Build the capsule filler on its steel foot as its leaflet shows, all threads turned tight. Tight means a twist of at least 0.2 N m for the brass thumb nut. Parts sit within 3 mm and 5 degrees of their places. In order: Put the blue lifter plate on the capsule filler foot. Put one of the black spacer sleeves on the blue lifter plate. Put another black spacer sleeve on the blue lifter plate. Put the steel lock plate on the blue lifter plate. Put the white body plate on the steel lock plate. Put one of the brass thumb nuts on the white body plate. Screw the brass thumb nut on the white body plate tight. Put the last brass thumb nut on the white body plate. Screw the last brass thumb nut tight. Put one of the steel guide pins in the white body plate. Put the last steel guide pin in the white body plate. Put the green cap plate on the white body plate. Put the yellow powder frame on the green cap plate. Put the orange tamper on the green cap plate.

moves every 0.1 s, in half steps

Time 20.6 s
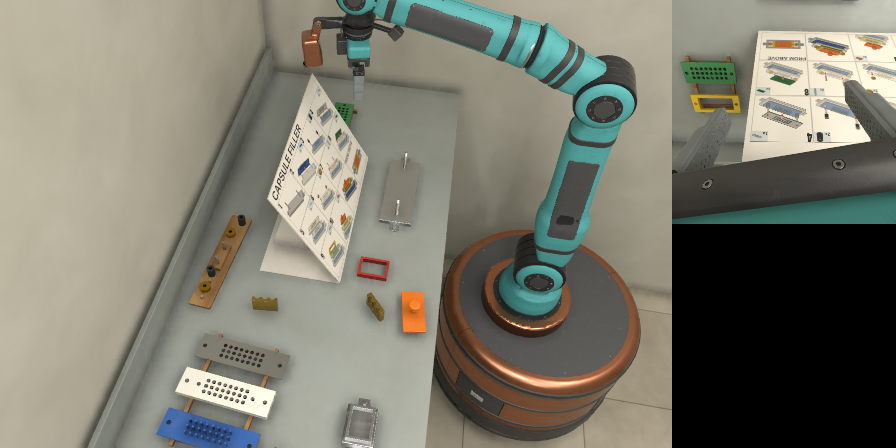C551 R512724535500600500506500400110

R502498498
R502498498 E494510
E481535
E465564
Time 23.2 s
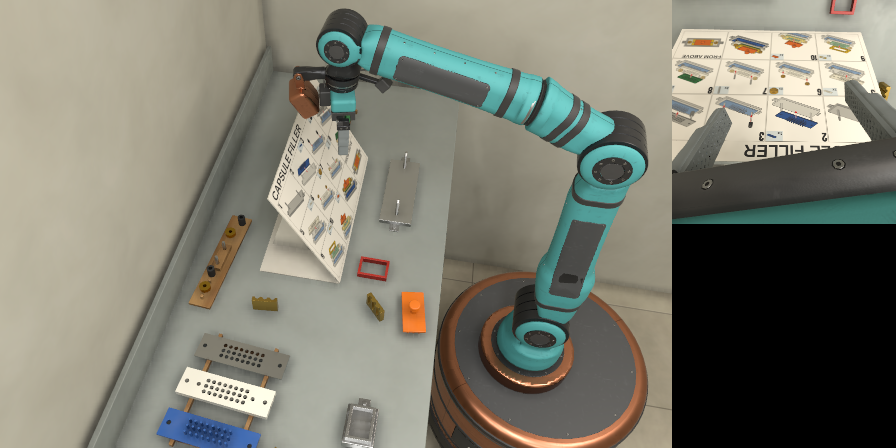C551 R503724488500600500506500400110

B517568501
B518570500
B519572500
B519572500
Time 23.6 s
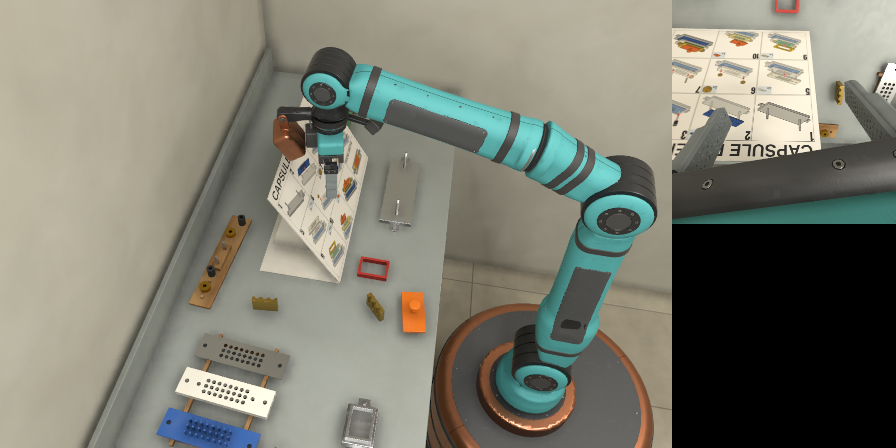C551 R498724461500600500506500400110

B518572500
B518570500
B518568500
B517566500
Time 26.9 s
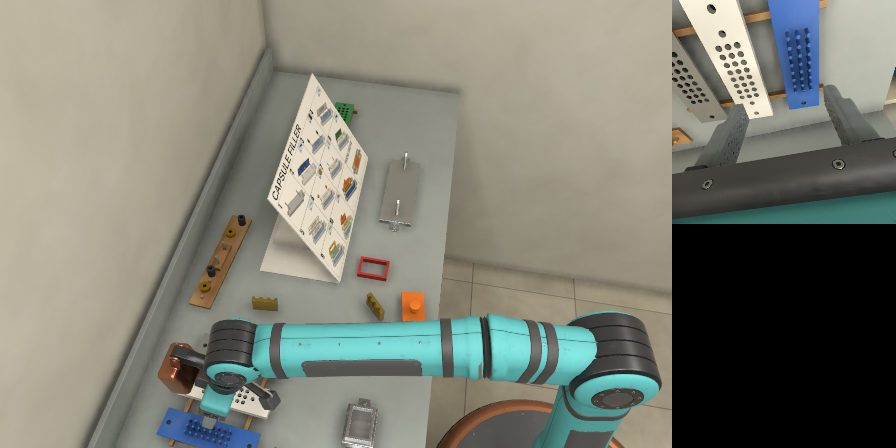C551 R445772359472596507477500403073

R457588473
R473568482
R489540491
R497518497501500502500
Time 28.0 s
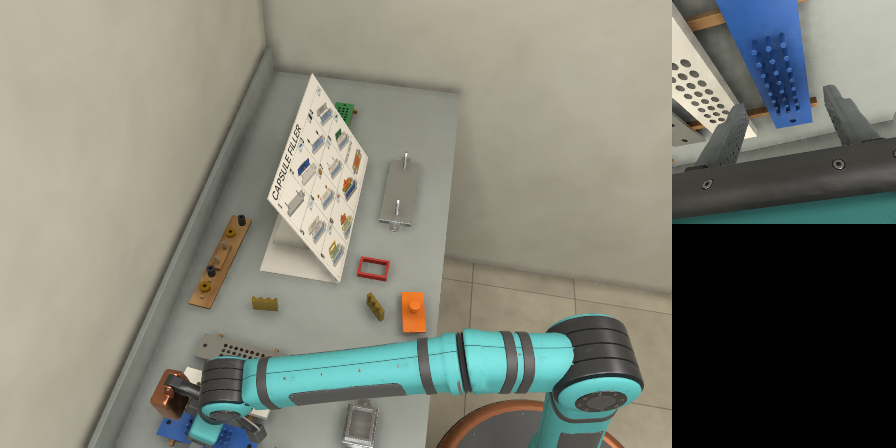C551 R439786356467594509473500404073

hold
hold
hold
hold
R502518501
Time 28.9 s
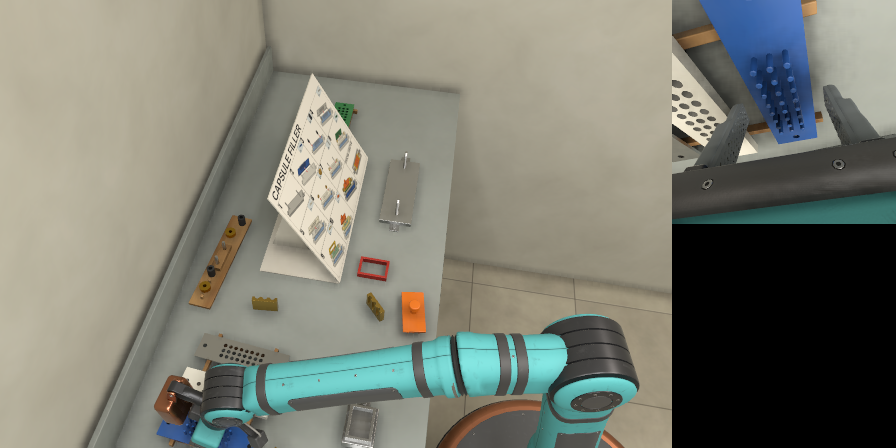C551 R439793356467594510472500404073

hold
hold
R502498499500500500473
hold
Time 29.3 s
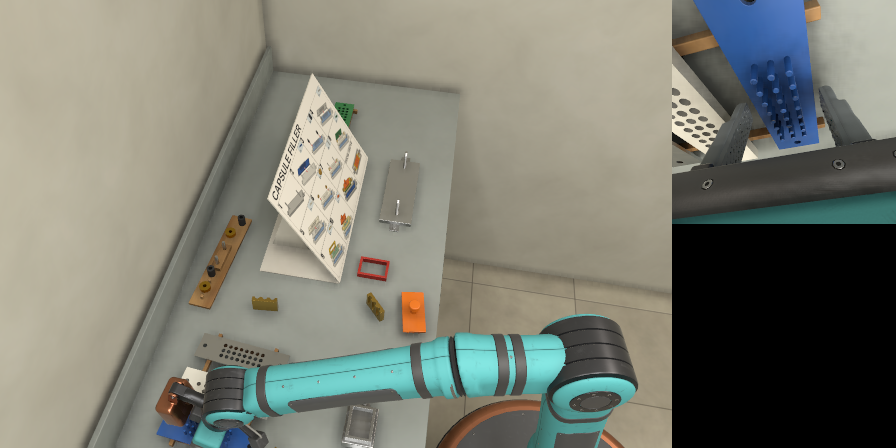C551 R439795356467594510472500404056

hold
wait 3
R502470499
R504440501
R517406514500506500500
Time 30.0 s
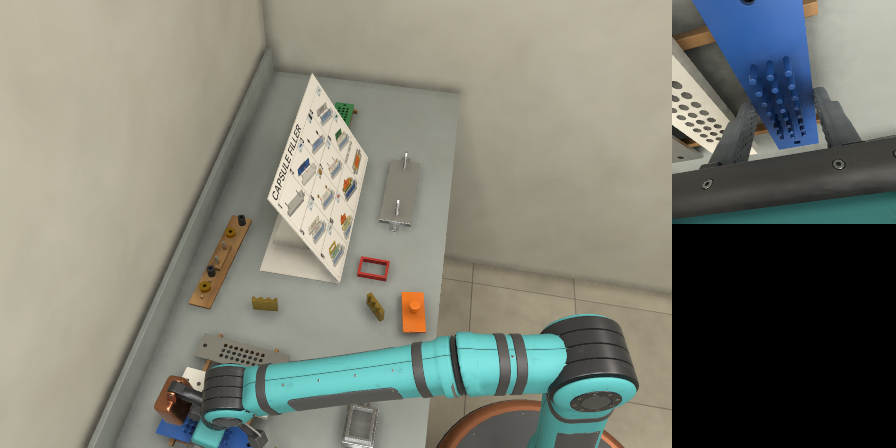C551 R439791356467594510472500404055

R534392530500514500500
R559400551500526500500
R581418571500536500500
R596440584500544500500
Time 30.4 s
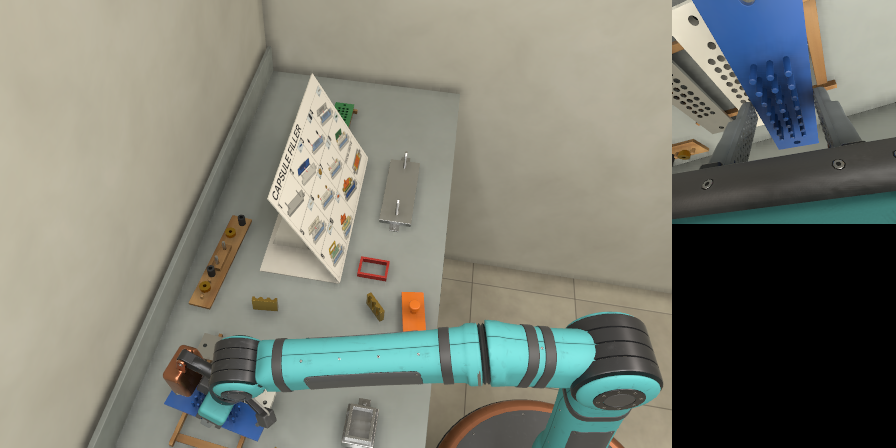C551 R447775363469594513461500408055

R604456593500548500500
R608466596502548499500
R608472596502550499500
R609476597502550499500
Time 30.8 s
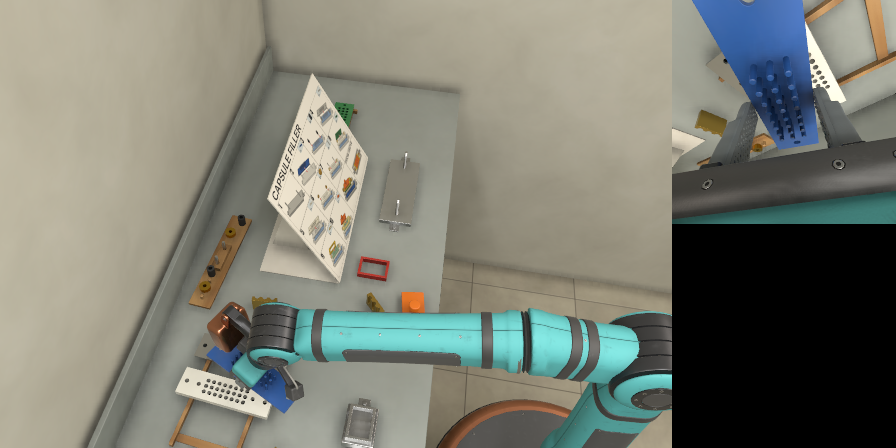C551 R464769378473594521438500422055

R609478598502550499500
R609482600501550499500
R609484600501548499500
R609488601503548500500
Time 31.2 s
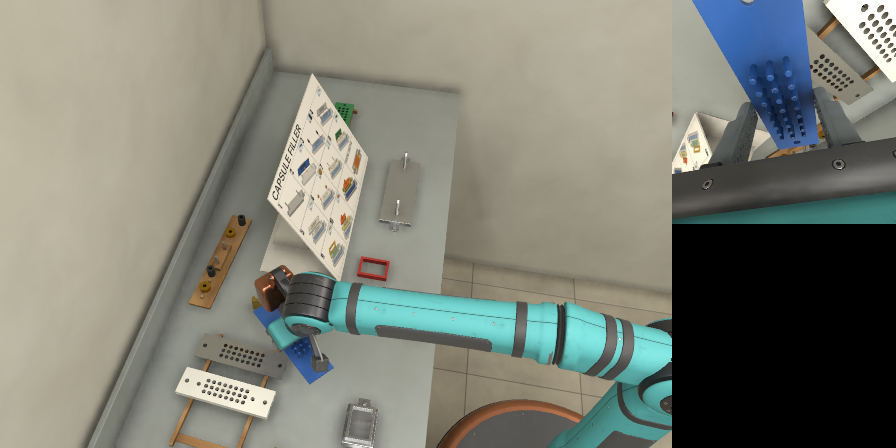C551 R482766395480594527418499442055

R607492602503548500500
R605494604503548499500
R600496608500548500500
R592498614500544500500
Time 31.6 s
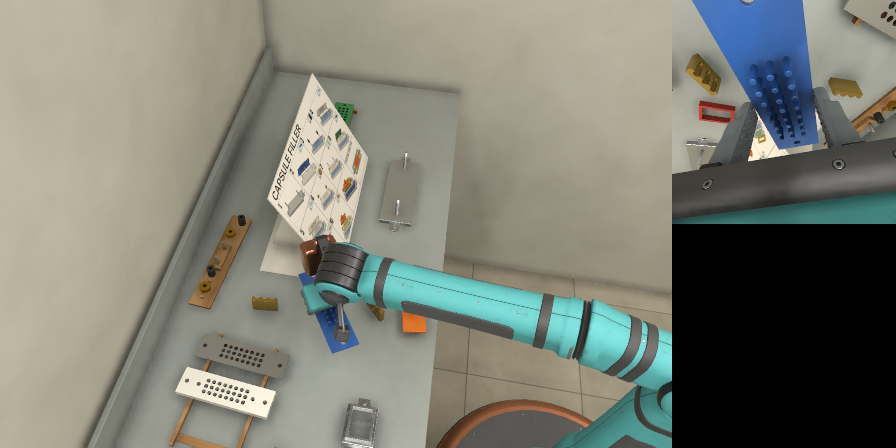C551 R499765412488594532406499467055

R583500619501540498500
R575500625501534498500
R565500631502532498500
R556500636502528498500
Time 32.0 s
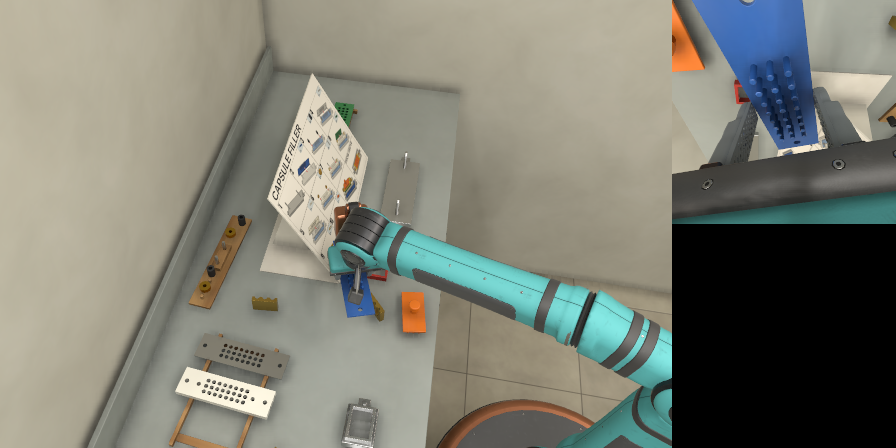C551 R511765432495594533401499487055

R549500637502524498500
R542500638502520498500
R537500638502518500500
R530500641502516500500
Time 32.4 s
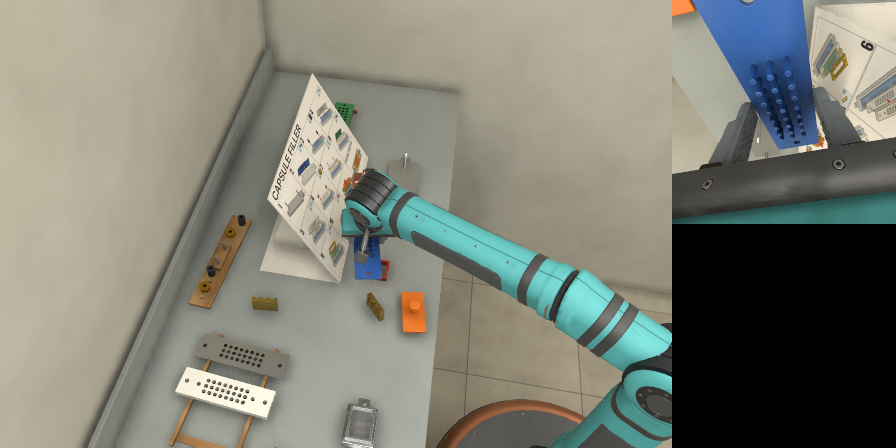C551 R518765455500594534400500500055

R526502642502514500500
R523502643502512500500
R522502643502512500500
R521500641502512500500
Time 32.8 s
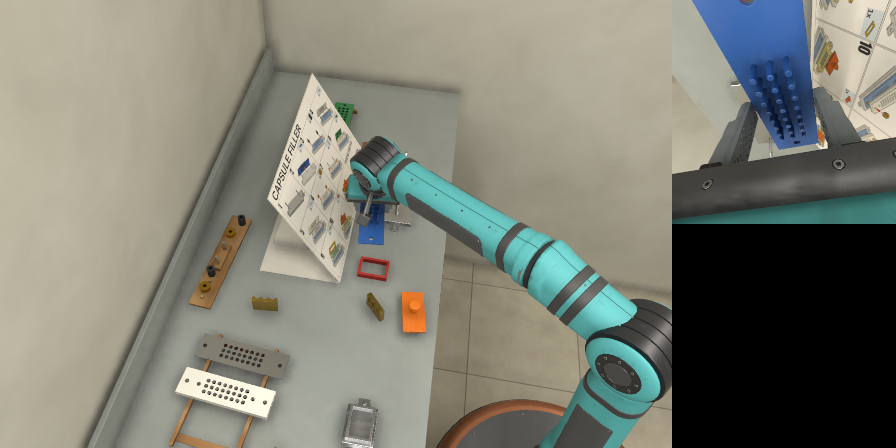C551 R522766478502594534400500508055

R519502641502512500500
R520506641500514500500
R520510641500516500500
R520518637502514500500
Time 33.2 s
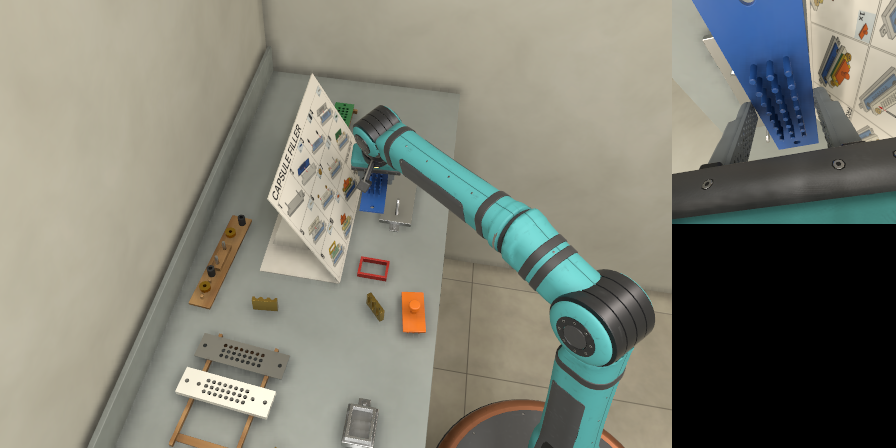C551 R525767502505594533401500516055

R518526627502508500500
R514532597
R511536565
R504526532
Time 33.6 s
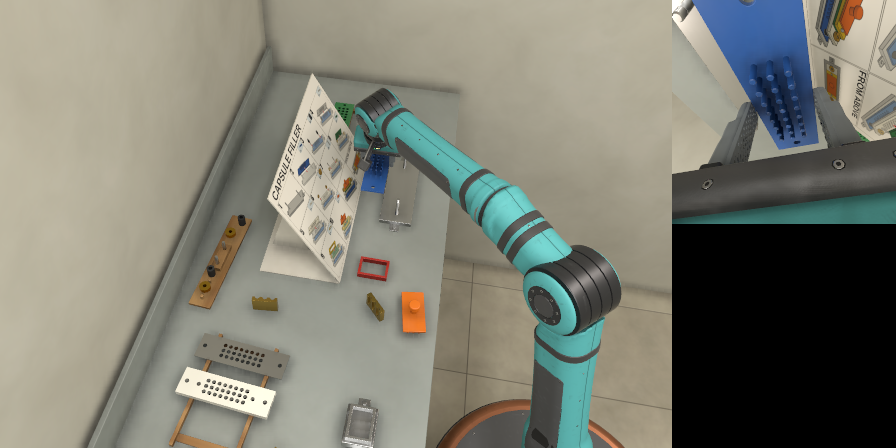C551 R528772520506594533402500519055

hold
hold
R502498500
hold
hold
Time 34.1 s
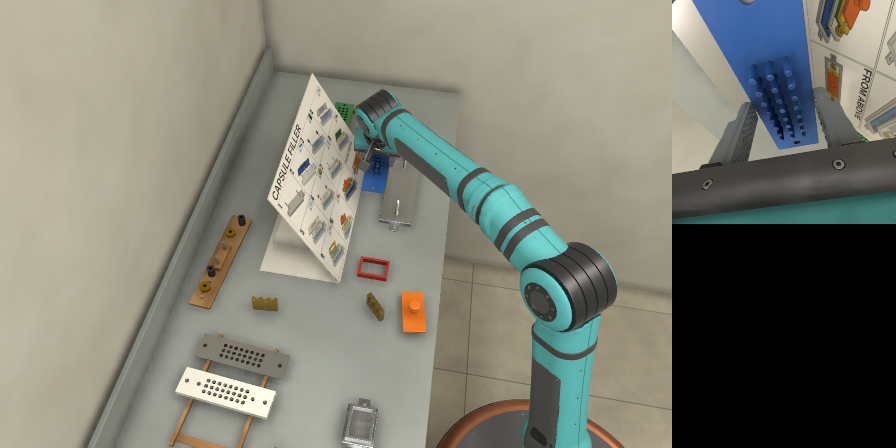C551 R528774521506594534402500519055

R523498493
R547498489
R570502484
R580504482
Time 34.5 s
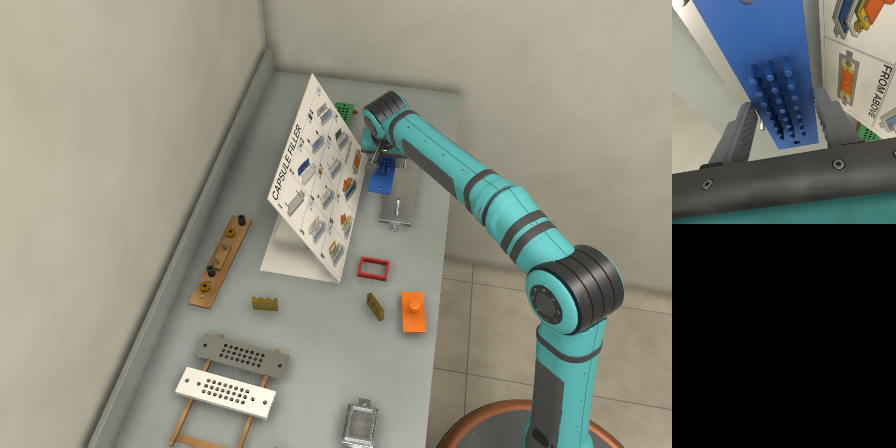C551 R533775520506594534402500519055

R572510484
R555514487
R531510492
hold
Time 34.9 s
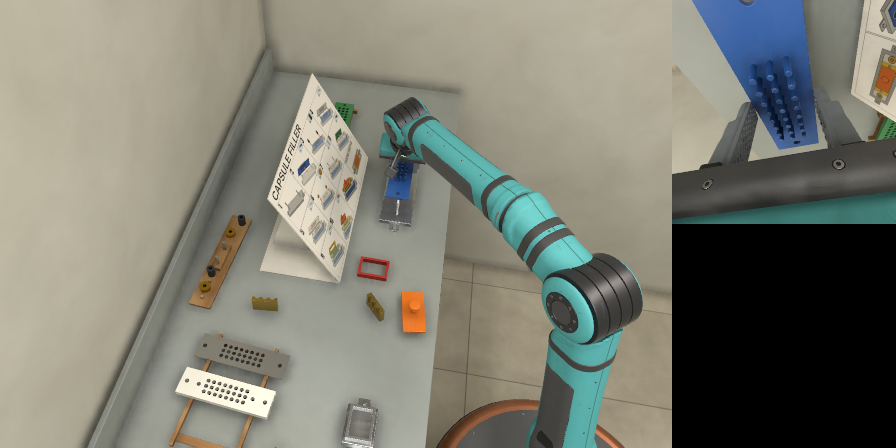C551 R543777518506594534402500519055

hold
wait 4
R504496497
hold
hold
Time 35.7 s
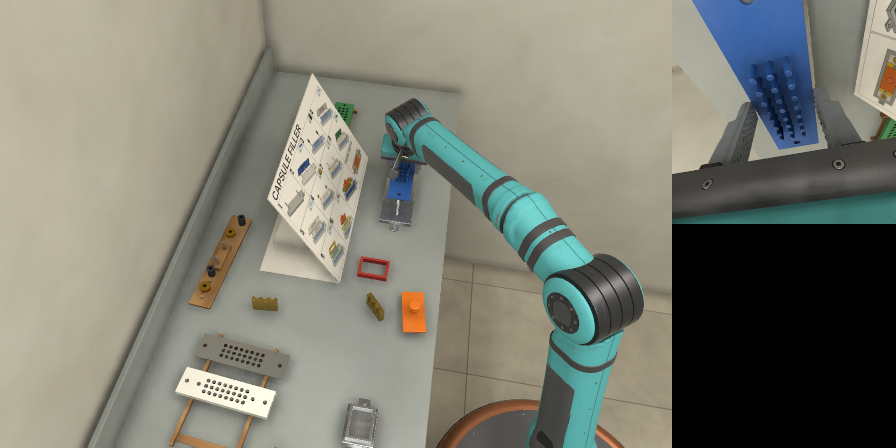C551 R544777518506594534402500519055

R502498498
R502504498
R502508498
R502510498
R502512498
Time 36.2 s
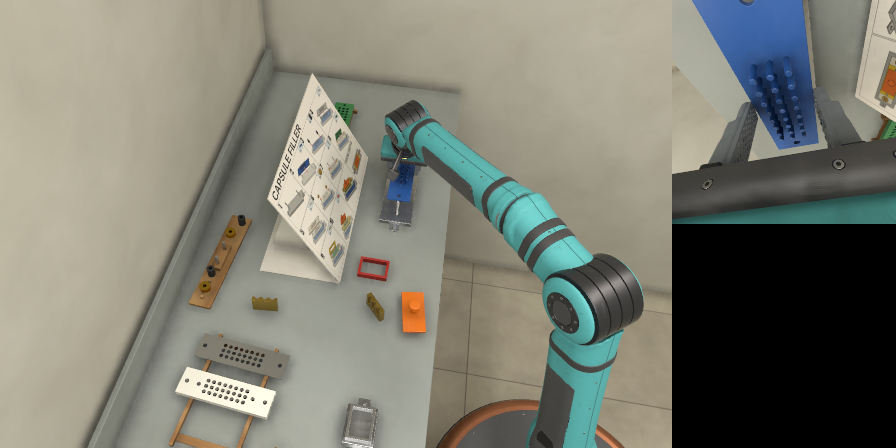C551 R544778518506594534402500519055

R502512498
R502512498
R502510500
R502510500
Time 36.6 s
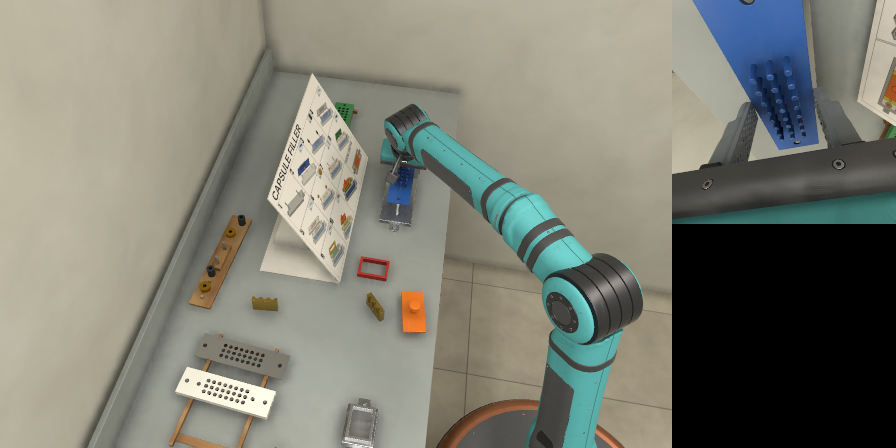C551 R544781518506594534402500519055

R502512502
hold
R500504498
R499500496
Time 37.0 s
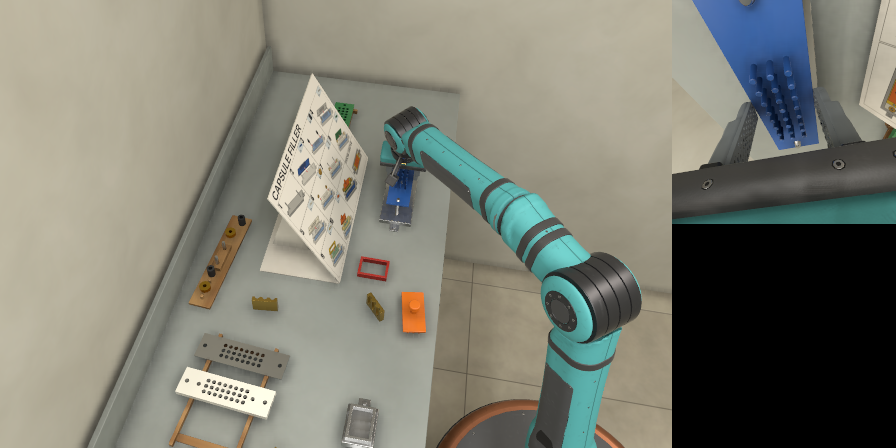C551 R544783518506594533402500519055

R501498494
R505498495
R507498497
R506498499
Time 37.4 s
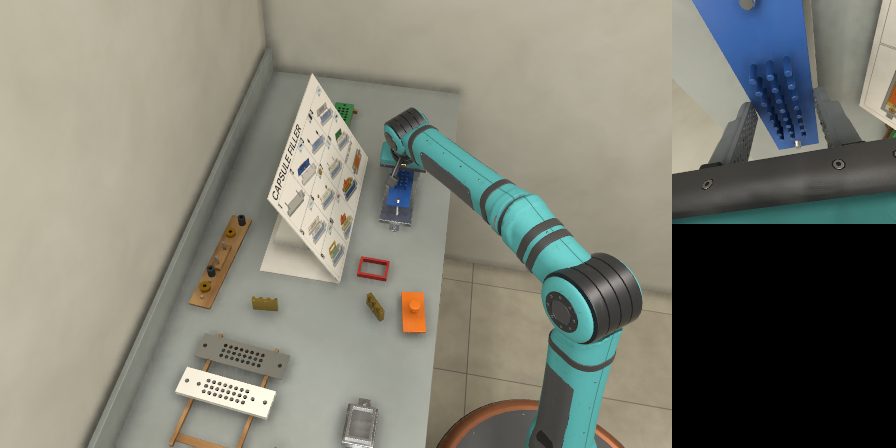C551 R544783518506594534402499519055

R504496501
R502496502
R500496500
R500500498
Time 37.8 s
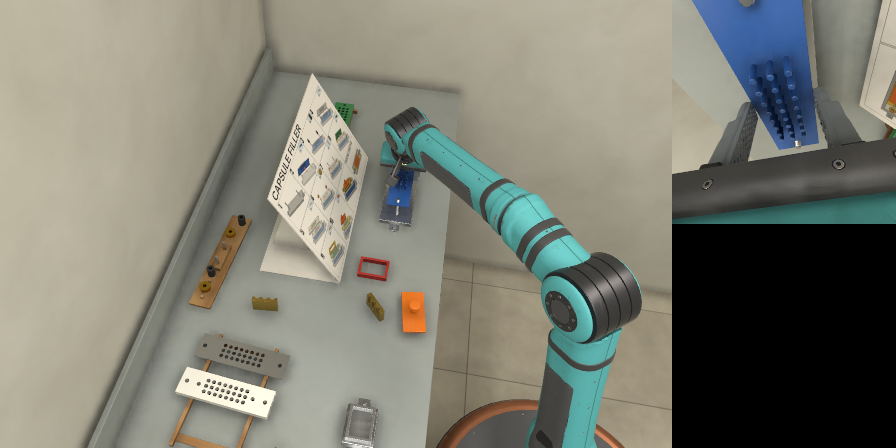C551 R544783518506594533402500519055

R501504496
R504508497
R504510497
R504512497
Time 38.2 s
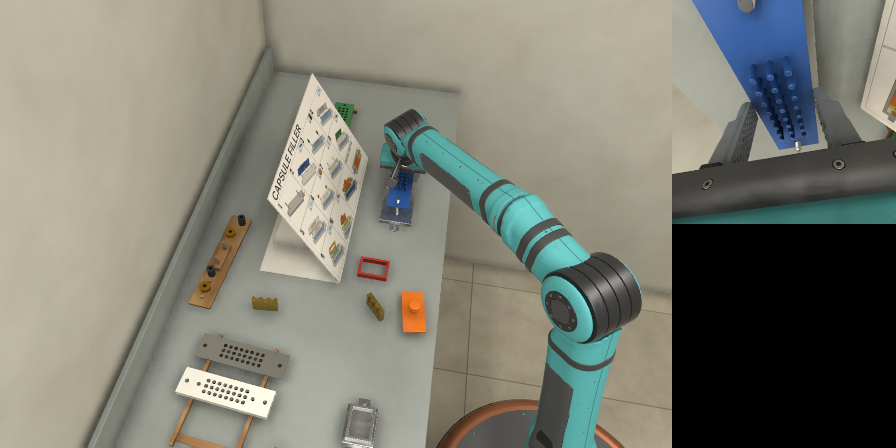C551 R544785518506594534402500519055

R502512498
R502512498
R502512500
R502512500
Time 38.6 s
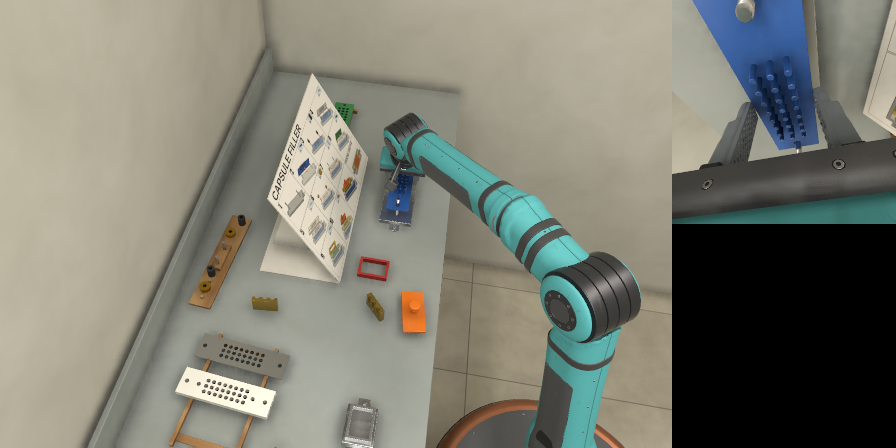C551 R544787518506594534402500519055

R502512498
R504510497
R504510497
R502510498
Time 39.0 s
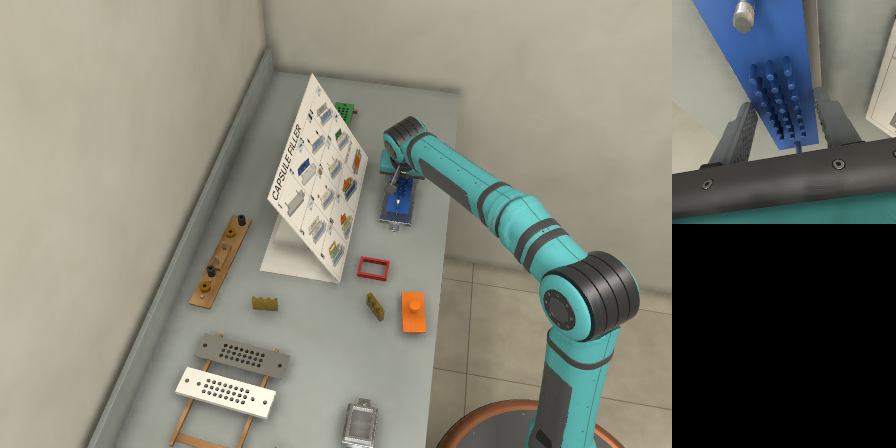C551 R544790518506594534402500519055

R502512498
R502512498
R502512500
R502512500
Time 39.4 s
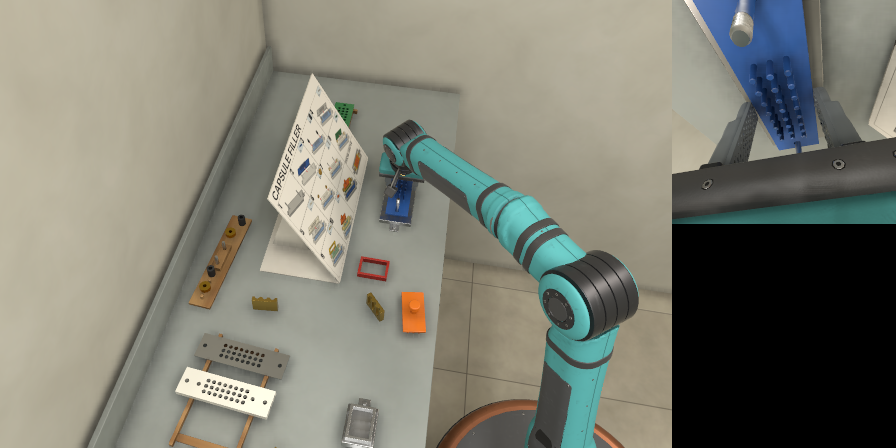C551 R544792518506594534402500519055

R502512500
R504510497
hold
hold
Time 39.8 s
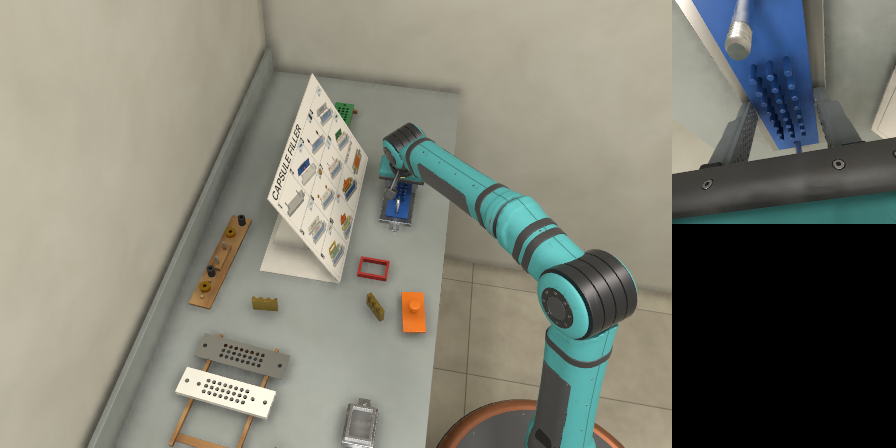C551 R544795518506594534402500519055

R502496498
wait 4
R502496500500500500511
hold
hold
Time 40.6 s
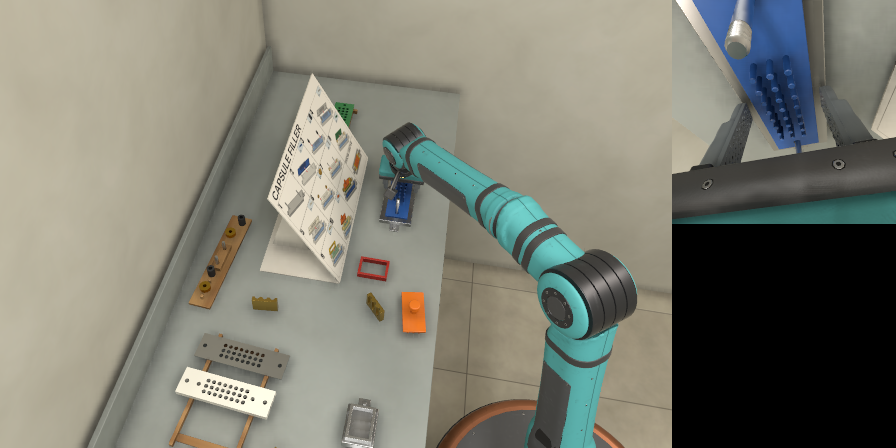C551 R544794518506594533402500519066

R502498498
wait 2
R502468498
R501438494
R495408474500498502500
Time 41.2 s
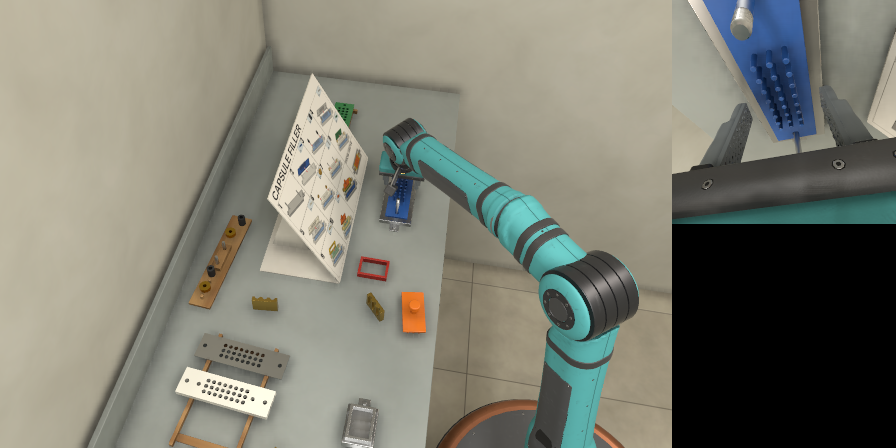C551 R543789518506594533402500519066

R488398447500496500500
R477410413502492500500
R469430388502492500500
R461452371502490500500
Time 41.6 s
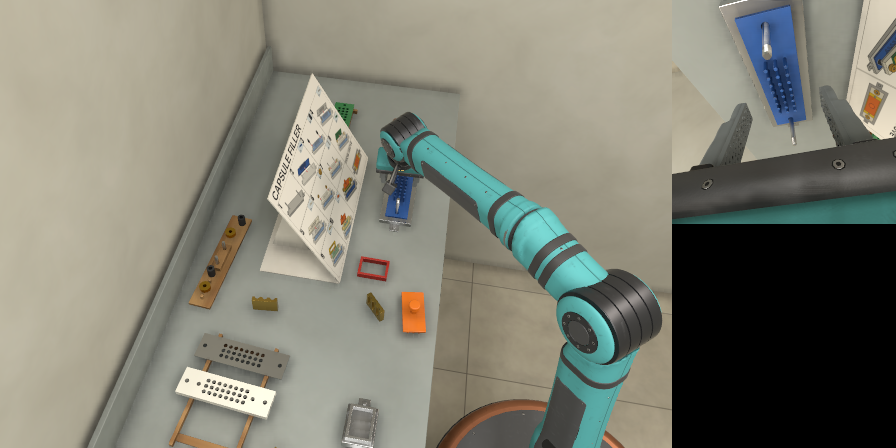C551 R539775504505594535401500515066

R460468363500490500500
R455476361500488500500
R453482361500488500500
R448484363500490500500
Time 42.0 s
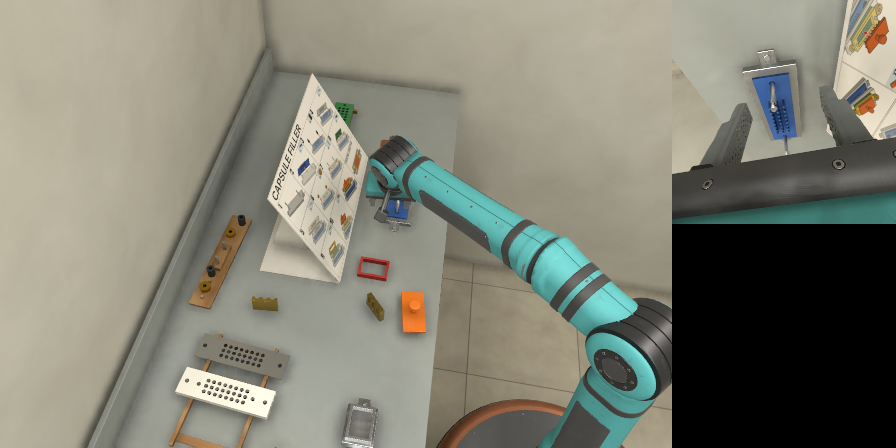C551 R531772481503593536400500509066

R443486365500490500500
R437490367498492500500
R431492370498492500500
R423494374498492500500
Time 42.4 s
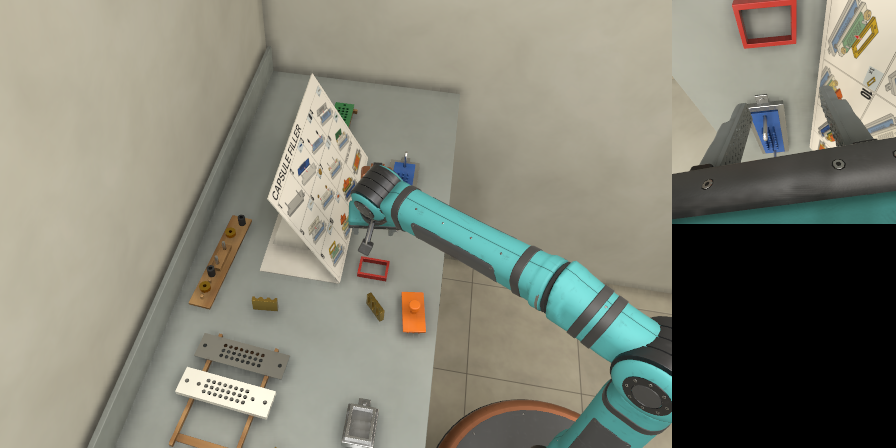C551 R521770459502593536400501504066

R416496378500492502500
R408500383500494502500
R401504388500494502500
R395506395
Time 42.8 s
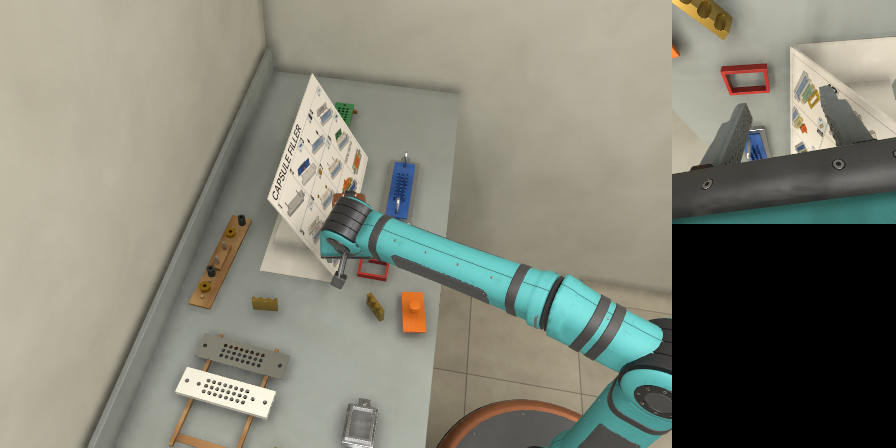C551 R505770440500593537400500500066

R389508403498496500497
R380508416498496500500
R372508430498494500496
R362508453500492502500
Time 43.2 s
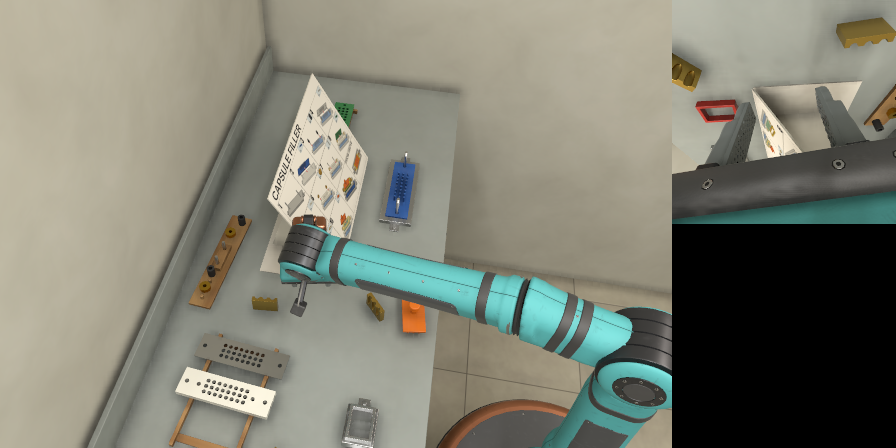C551 R485772427500593536400501498059

R358508474500490502493
R356508502500490502500
R359508526500490500493
R365506550500488500500
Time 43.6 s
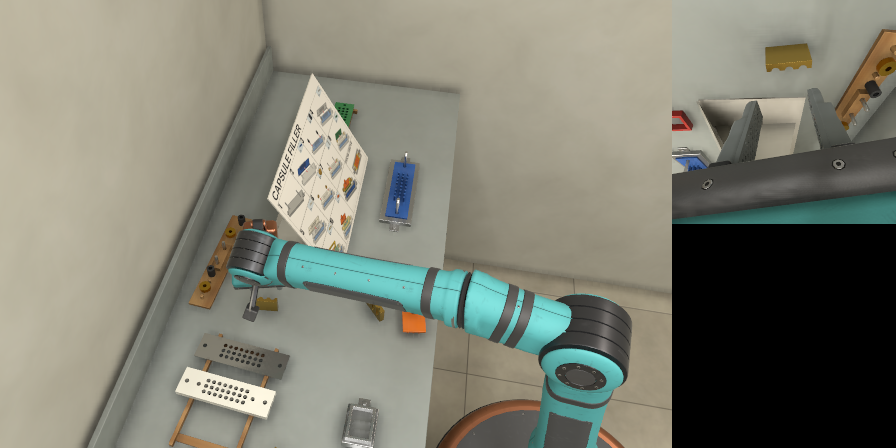C551 R462773427498593536400501492045

R373504569500486502492
R380506582502484502500
R386508588502482502494
R390520586502484502500
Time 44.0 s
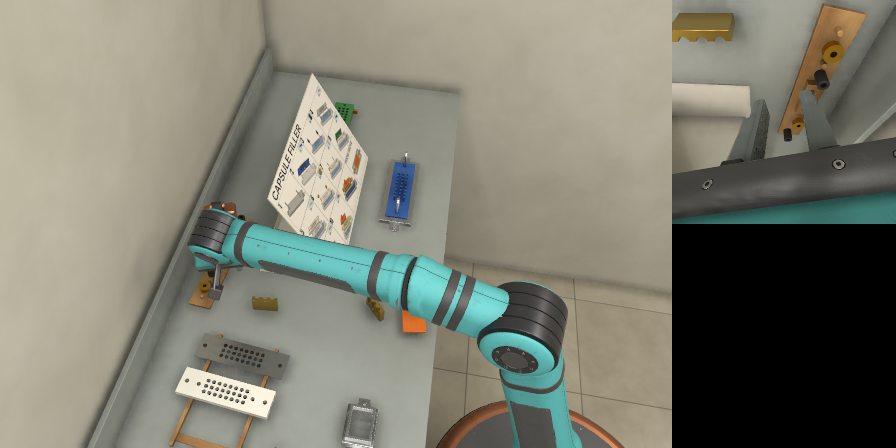C551 R444774439495593536401501484031

R400532579
R428544560
R458546537
R483532515
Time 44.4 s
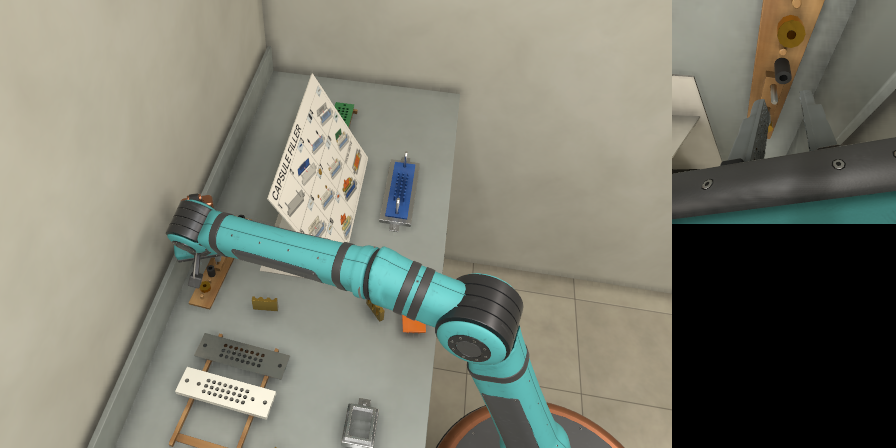C551 R429782451493593536402500480031

R495514503
hold
hold
hold
R502498498
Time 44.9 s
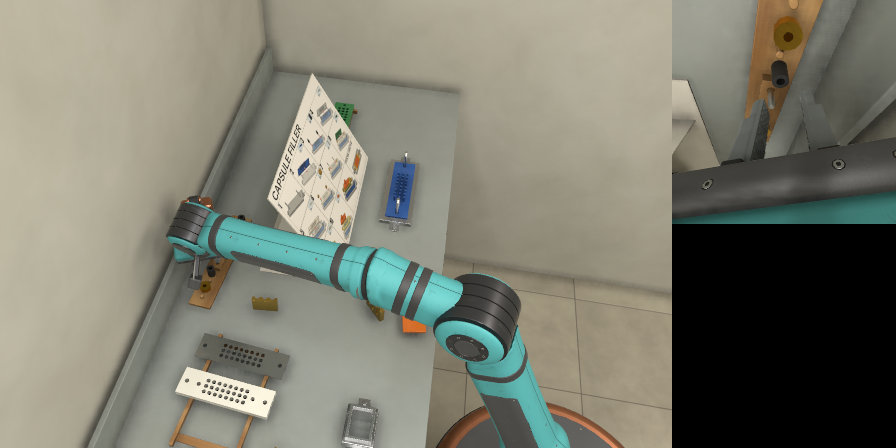C551 R429784451492593536402500480031

R502508498
R502526498
R502542498
R502548498
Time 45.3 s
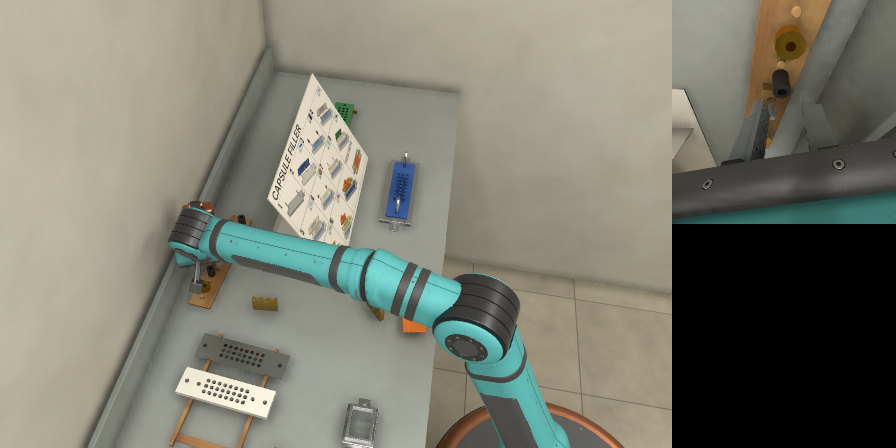C551 R429787451492593536402500480031

R502536498
R504520499
R502506498
hold
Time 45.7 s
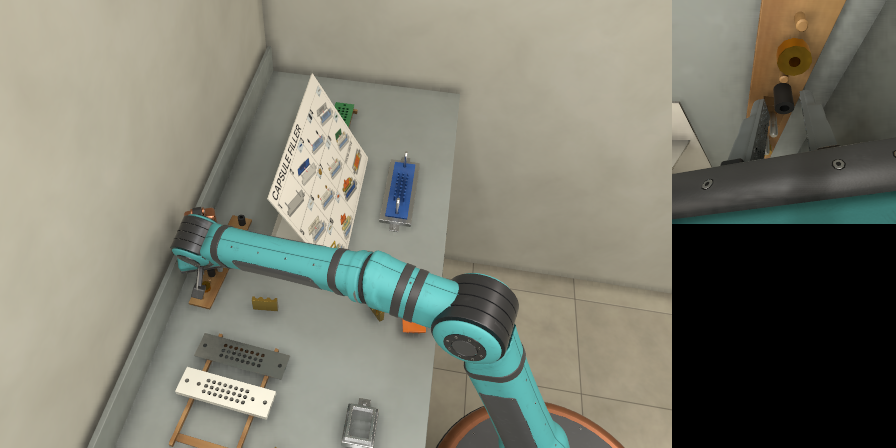C551 R429792451492593536402500480031

R502498498500502500478
hold
R502496498
hold
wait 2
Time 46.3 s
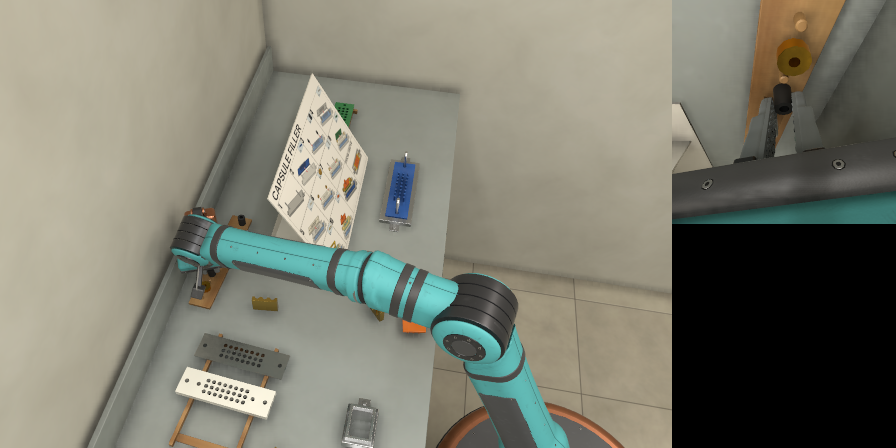C551 R429793451493593536402500481016

R500466498
R505436495
R522408480
R545402460
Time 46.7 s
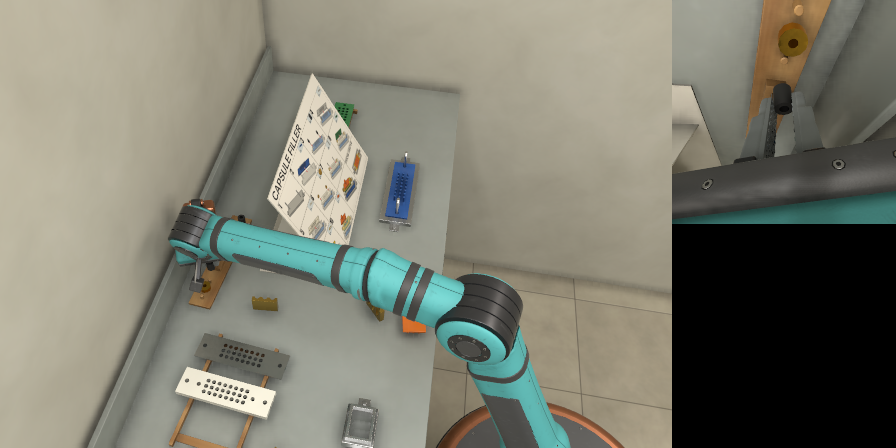C551 R430783450493593536402500481016

R570414436500498500500
R589434418
R604458408
R611474408500498500500
